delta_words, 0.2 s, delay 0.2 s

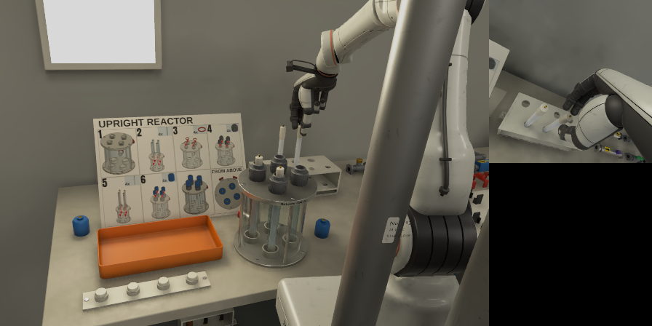R 201 401 1151, 0 100 0, -14 0 99, 32, tips 22 40 176, 33 93 178, 9 93 178, -14 57 94, -30 55 84. Base. Camera 642, 3 42 91, 100 -7 0

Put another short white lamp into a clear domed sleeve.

R right 0 tipaway 0 close 9t500504500i500495500m500495500r500500500l500500500 B500500500
